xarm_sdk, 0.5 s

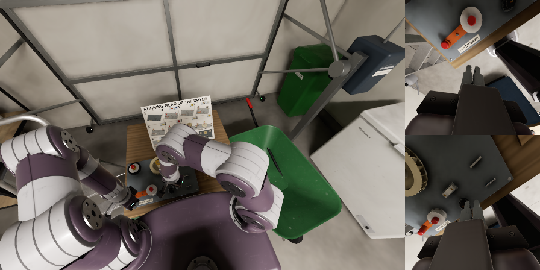R 288 56 82, 0 1 -100, -51 -86 -1, 8. L 234 252 132, -5 -1 -100, -72 -69 4, 7. Base. Camera 9 -15 896, 56 -15 -81, -25 -97 0
right.set_servo_cartesian([288.0, 56.2, 82.0, -179.6, -0.1, -30.8])
right.set_gripper_position(77)
left.set_servo_cartesian([233.5, 251.6, 131.8, 177.5, 1.5, -46.4])
left.set_gripper_position(63)
base.move(0.0, 0.0, 0.0)

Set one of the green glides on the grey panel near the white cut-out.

right.set_servo_cartesian([285.8, -36.6, 98.5, -179.8, 0.0, -30.8])
right.set_gripper_position(84)
left.set_servo_cartesian([272.9, 171.8, 120.4, 174.6, 7.7, -39.0])
left.set_gripper_position(117)
base.move(-0.1, 0.0, 0.0)
